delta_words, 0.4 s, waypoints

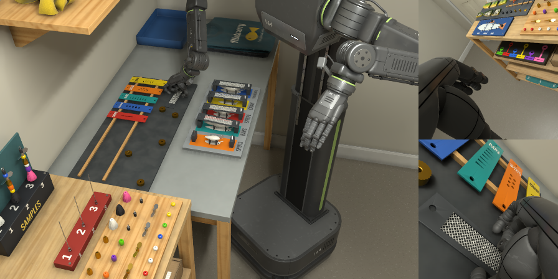R -159 1134 1524, 1 100 0, -95 1 31, 31, tips 13 10 91, 13 69 91, 5 37 62, -9 33 55, -18 33 50. L 243 742 837, 0 100 0, 69 0 73, 81, tips 13 10 103, 18 -89 104, 3 -90 105, -11 -90 102, -24 -88 86. Base. Camera 1963, -1 67 74, 100 2 0

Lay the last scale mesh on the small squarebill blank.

R down 4 tipaway 0 close 2t500502500i500497501m500500501r500500501l500500500 L right 0 tipaway 0
